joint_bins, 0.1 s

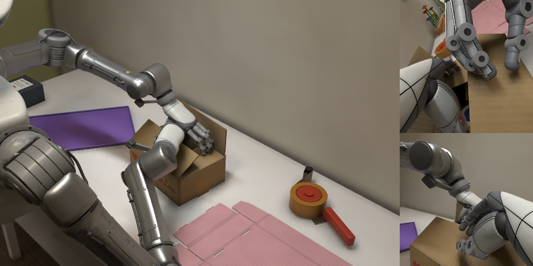R joints 21 33 -48 128 5 -43 69, 543 16 160, 22 69 -69, 85 21 48, 16, tips 16 34 134, 25 67 136, 6 67 135, -11 66 130. L joints 68 45 -75 105 76 -46 1, 626 24 96, 1 1 -100, -29 96 0, 104, tips 6 38 115, 25 -138 116, 7 -140 115, -11 -140 111. Torso joints 725. Base. Camera -207 -1058 1046, 54 64 -55, 77 -64 1

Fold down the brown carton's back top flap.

130 128 127 125 132 126 129 39 128 128 128 128 128 128 128 128 128 128 128 128 130 129 129 129 130 127 128 254 128 128 128 128 128 128 128 128 128 128 128 128 128 128 128 128
